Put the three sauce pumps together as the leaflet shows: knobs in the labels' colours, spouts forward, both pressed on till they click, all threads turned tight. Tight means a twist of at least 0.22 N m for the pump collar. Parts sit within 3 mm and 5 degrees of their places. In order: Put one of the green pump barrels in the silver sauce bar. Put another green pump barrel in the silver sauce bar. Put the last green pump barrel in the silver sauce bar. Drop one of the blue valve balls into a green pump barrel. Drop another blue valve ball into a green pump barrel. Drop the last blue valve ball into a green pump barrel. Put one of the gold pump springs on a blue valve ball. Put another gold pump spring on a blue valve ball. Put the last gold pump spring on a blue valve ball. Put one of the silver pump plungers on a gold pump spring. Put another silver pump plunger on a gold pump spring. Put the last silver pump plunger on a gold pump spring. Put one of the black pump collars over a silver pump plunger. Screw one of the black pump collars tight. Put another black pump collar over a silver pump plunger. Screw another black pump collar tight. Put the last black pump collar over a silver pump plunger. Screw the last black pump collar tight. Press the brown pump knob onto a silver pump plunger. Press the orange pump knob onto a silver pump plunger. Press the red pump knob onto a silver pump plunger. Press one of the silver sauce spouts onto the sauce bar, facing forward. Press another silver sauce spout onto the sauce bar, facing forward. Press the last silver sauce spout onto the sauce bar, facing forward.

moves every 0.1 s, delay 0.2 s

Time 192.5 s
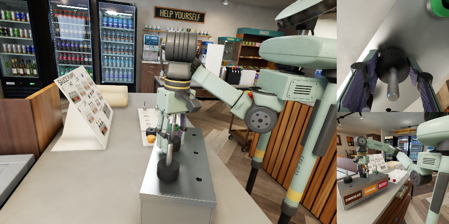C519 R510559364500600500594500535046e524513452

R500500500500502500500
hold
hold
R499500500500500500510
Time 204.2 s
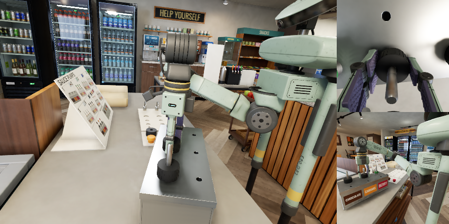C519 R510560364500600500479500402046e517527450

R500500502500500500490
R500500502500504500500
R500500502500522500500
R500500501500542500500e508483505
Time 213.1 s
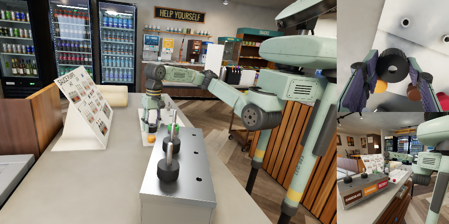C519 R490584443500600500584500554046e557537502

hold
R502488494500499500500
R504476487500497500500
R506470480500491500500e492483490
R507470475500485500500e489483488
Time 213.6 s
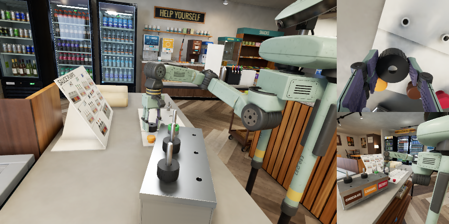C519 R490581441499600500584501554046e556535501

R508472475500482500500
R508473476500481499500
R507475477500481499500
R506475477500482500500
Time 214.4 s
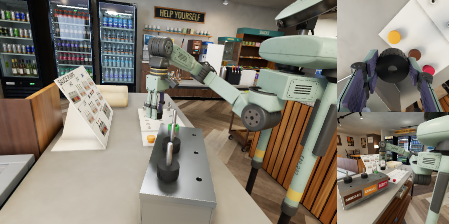C519 R496558422500600500548500587046e545526490

R507475478500481500500
R507475477500481500500
R507476478500482500500
R507477477500482500500
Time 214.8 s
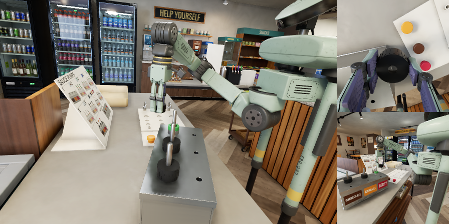C519 R498547412499600500522500597046e540521483

R506482477500481500500
R507487477500481500500
R507493477500482500500
R507497476500482500500e489499483
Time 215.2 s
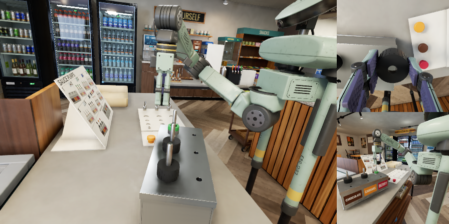C519 R501539402499600500495500600046e534518475

R507502476500486500500e490499484
R507505478500491500500e492499487
R505504486499495500500
hold
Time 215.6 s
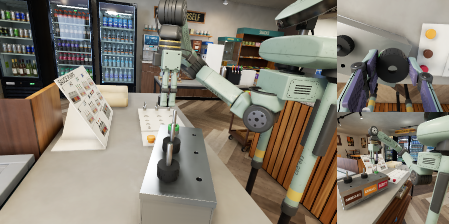C519 R504538392499600500472499596046e529517468

R500500500
hold
R501500500
R507500502
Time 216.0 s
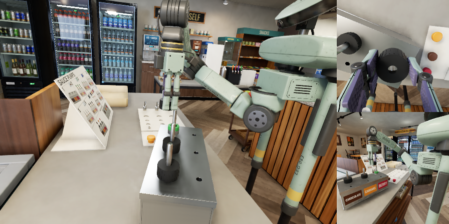C519 R505539390499600499470500595046e529518467

R513500505
R516500506
R515502505
R509511503
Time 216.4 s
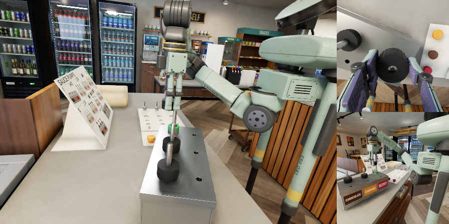C519 R508539391499600499470500595046e531518470

R503519501
R500519500
R500513500e501503503
R500513500e506496505
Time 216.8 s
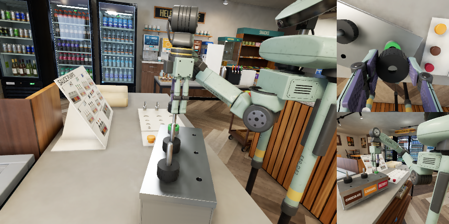C519 R512544392499600500470500595046e530521472

R500514500e510492507
R500515500500500500500e506496505
R500515500e502502504
R499513500
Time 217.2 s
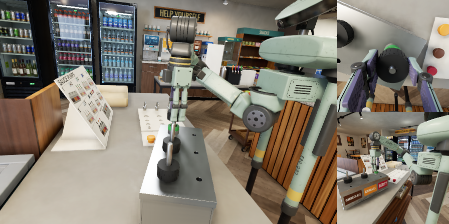C519 R512550392499600500470500595046e533520474

R500510500
R500505500
hold
hold
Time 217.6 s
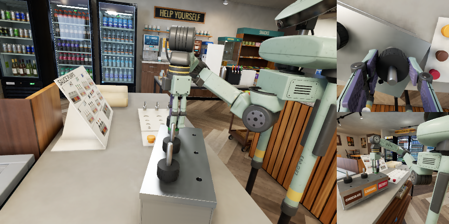C519 R512555392499600500470500595046e533521475

R500503500
R500507500
R500508500
R500507500500503500500
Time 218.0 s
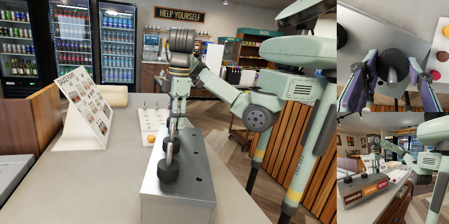C519 R511556392499600500470500595046e533522476

R500505500500520500500
R500505500500539500500e513481503
R499504500500548500500e515478502
R499502500500550500500e508489501
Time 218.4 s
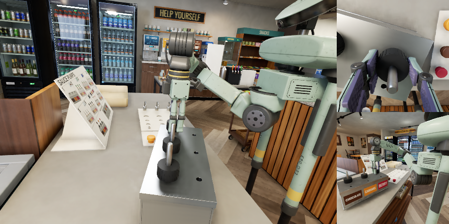C519 R512558392499600500497500600046e535519476

R499502500500550499500e501499500
R499502500500551499500e499501500
R499502500499550500500e498503501
R499502500499551500500
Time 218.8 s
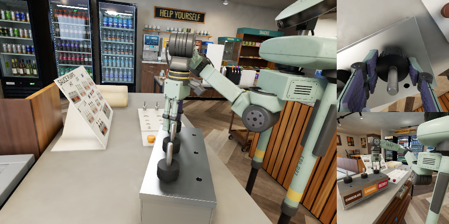C519 R512558392499600500570501571046e537516476

R499502500499551500500e506493501
R499502500499548500500e505495501
R499502500499530500500
R499502500499512500500
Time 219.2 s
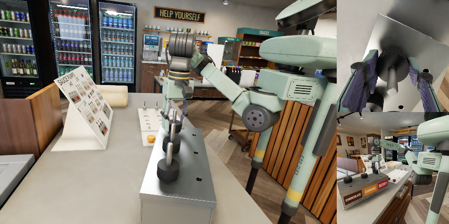C519 R512558392499600500599501517046e539514476

hold
hold
R498502500499500500510
hold
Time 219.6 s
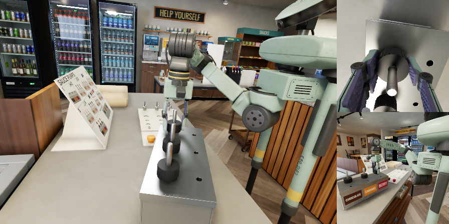C519 R512558392499600500600501507046e539513476

hold
R500500501500500500500
R501499500500496500500
R500499500500477500500
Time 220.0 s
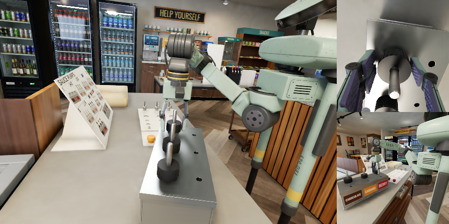C519 R511559392499600500600501507056e539513477

R500500500500457500500
R500501500500446501500
R500501500501443501500e484524496
R500500500501445500500e493509497
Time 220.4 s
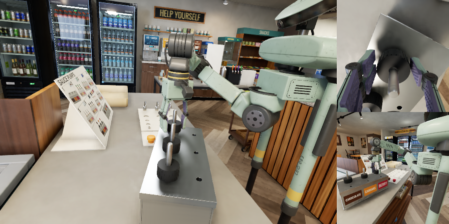C519 R511558392499600499583501556056e533522477

R500500500501445500500e499501499
R500500500500443500500e498503499
R500500500500443500500e499501499
R500500500501444500500e501497500
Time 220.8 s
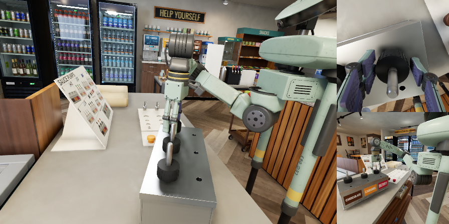C519 R511558392499600500516501599056e531525476

R500500500501444501500e499500498
R500500499500443501500e500500500
R500500500500445500500e502497501
R500500500501444500500e500500500
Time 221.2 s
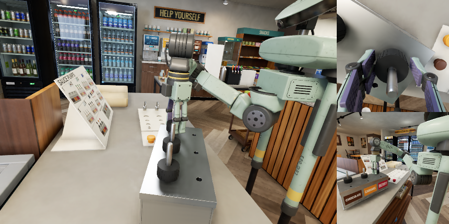C519 R511558392499600500439500579056e531525476

R500500500500443500500e500500500
R500500500500444500500e502498501
R500500500500444500500e500500500
R500500500500445501500e500501500
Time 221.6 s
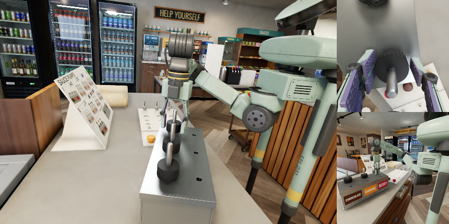C519 R511558392500600500400500509056e532524476

R500500500500444501500e498503499
R500500500501444501500e499501499
R500500500501443500500e501497500
R500500500501443500500e500500500
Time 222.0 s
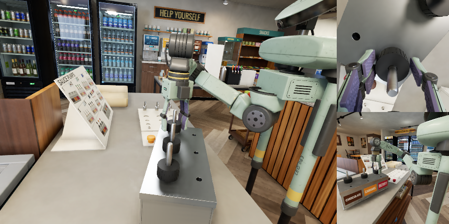C519 R511558392499600500424499435056e531525476

R500500500500443500500e499501499
R500501500500443500500e502498501
R500500500500443500500e501499501
R501500500500444500500e499502500
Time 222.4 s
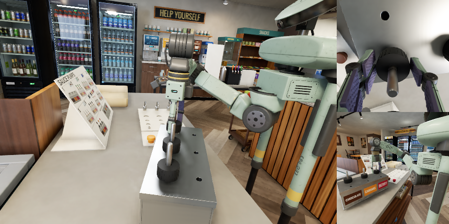C519 R511559392499600500497500400056e532525476

R500500500500447500500e498503499
R500500500500467501500
R500500500500486501500e500500500
R500500500
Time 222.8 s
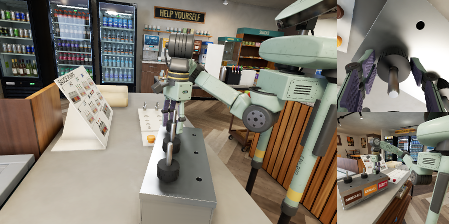C519 R511558392499600499561500421056e531526476

R500500500500500500460
R500500500500501500460
R500500500500501500460
R500500500500500500460
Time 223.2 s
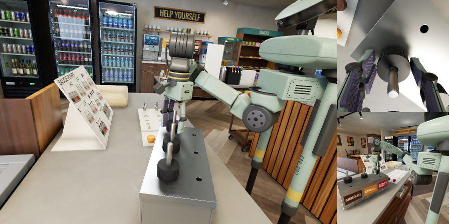C519 R511558392499600499563500422052e531526476

R499500501500500500460
R499500501500500500490
R499500501501500500490
R499500501501500500490
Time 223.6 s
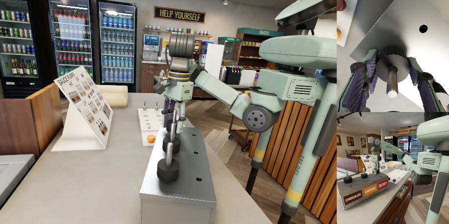C519 R512558391499600499563500422046e531526476

R499500501500504500500
R499500501500523500500e507488502
R499500501500544500500e515477504
R499500501500556500500
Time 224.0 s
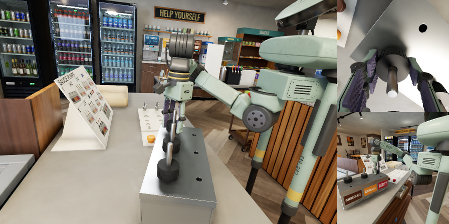C519 R512558391499600500553500415046e532524476

R499500501500558499500e511483502
R499500501499559500500e504494501
R499500501499558500500e501500501
R499500501499557500500e500502501
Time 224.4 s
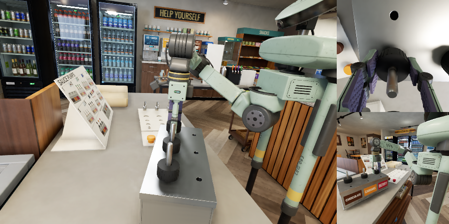C519 R512559392499600500474500403046e537517477

R499500500499558500500e501500501
R499500500499557500500e502498501
R499500500499559500500e501500502
R499500500499558500500e499504502
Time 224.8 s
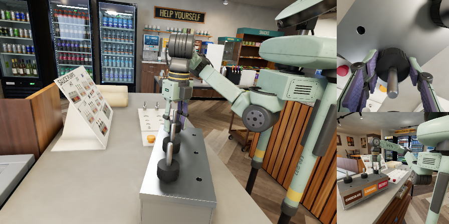C519 R512559392500600501411500453046e537516476

R499500500499559500500e502500502
R499500500499559501500e503498502
R499500500499558501500e500502502
R499500500499559501500e498505502
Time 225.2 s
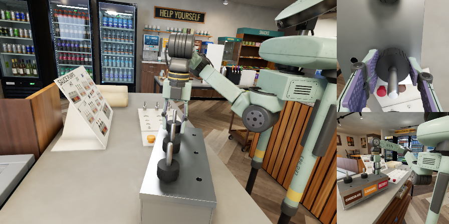C519 R512559392500600501406500533046e537516476

R498500500499556501500e500502502
R498500500499557501500e501500502
R498500500499557501500e502499502
R498500500499558501500e502499502
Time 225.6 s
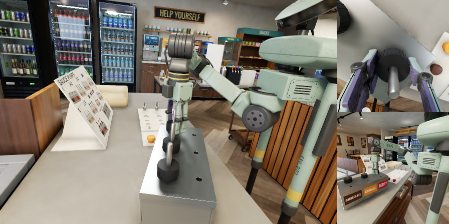C519 R512559392500600500461500592046e536517476

R498500501499558501500e502500502
R498500501499557501500e500503502
R498500501500558501500e502499501
R498500501500557501500e503497501
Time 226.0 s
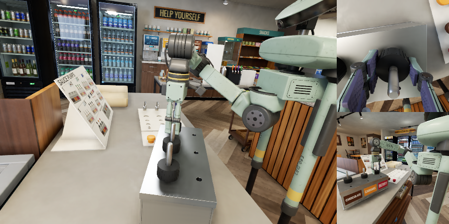C519 R512559391500600500542500591046e537517476

R498500501500559501500e503497501
R498500501500557501500e505493501
R499500501500555501500
R499500501500535501500
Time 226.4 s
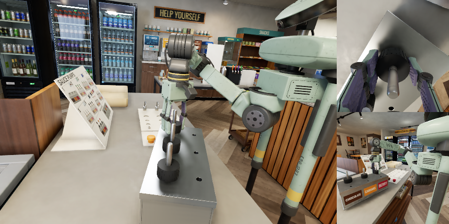C519 R512559391500600500595500531046e538515477

R499500501500513501500
hold
hold
R499500501500500501510
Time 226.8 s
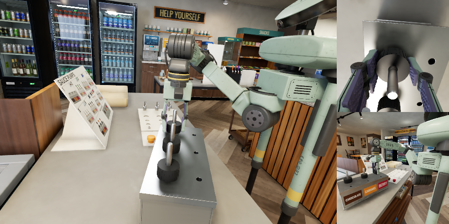C519 R512559391500600500600500500046e540511476

hold
R499500501
hold
R500500500500496500500
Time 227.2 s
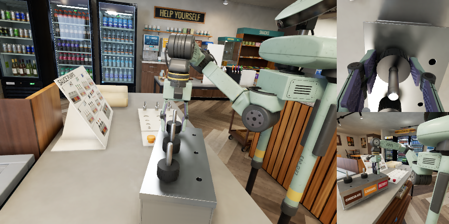C519 R511559392499600500600501499056e541511477

R500500500500476500500
R500500500500456500500
R500501500501445500500e481528498
R500501500501444501500
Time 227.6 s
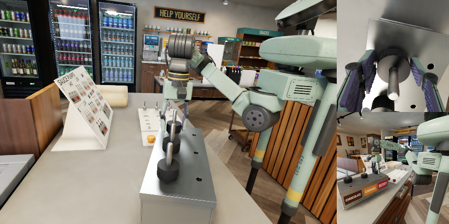C519 R511559392499600499595501532056e537517477

R500500500501443501500e485523496
R500500500501443500500e492511497
R500500500501443500500e500499500
R500500500500442500500e500500500
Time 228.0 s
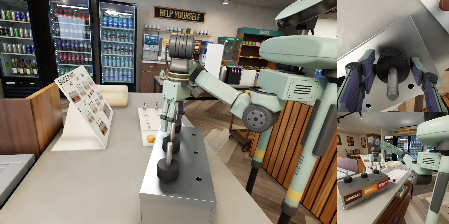C519 R511559392499600500542501591056e531526476

R500500500500443500500e500500500
R500500500500443500500e502496500
R500500500501444500500e500499499
R501500500501442500500e499501499
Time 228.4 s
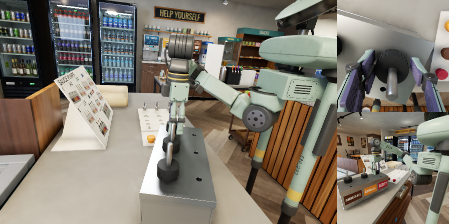C519 R511559392499600499461500592056e532525476

R500500499500443500500e501498500
R500499500500443501500e500500500
R500500500500442501500e500501500
R500501500500442500500e502498501
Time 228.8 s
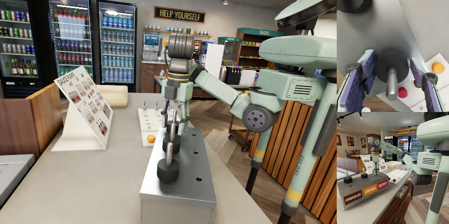C519 R511559392499600500406499534056e531525476

R500500500501443500500e500499500
R500499500500444500500e498502499
R500500500500442500500e499502500
R500500500500442500500e500500500
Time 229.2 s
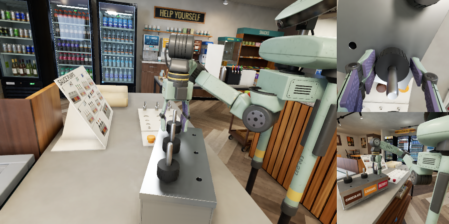C519 R512559392499600500411499454056e531525476

R500500500500442501500e501499500
R500500500500443501500e501499500
R500500500501443501500e500500500
R500500500501442500500e500498499
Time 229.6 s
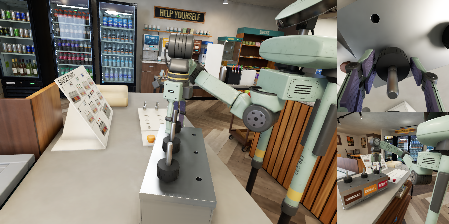C519 R511559392499600499475499403056e531525476

R500500500500444500500e500500500
R500500500500447500500e499502500
R500500500500466500500
R500500500500486500500
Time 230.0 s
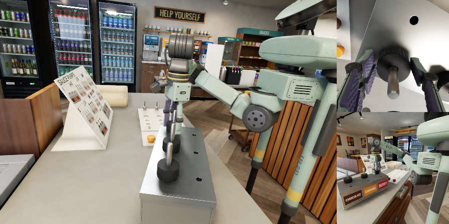C519 R511559392499600500552500415056e531526476

hold
R500500500500500500460
R500500500500500500460
R500500500500500500460
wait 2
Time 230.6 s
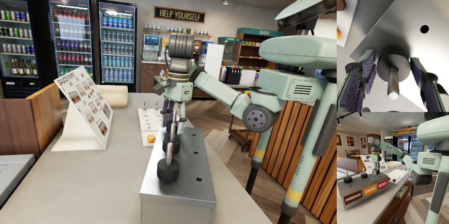C519 R511559392499600499563500422056e530527476

R500501500500500500460
R499501501501501500460
R499501501501501500490
R499501501500500500490
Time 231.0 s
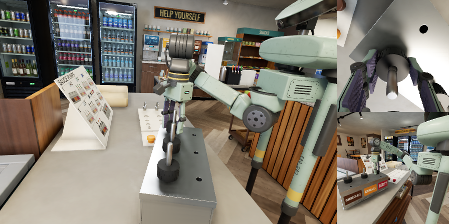C519 R512559391500600499563500422046e530527475

R499501501500500500490
R499501501500504501500
R499501501500523500500e509486503
R499501501500544500500
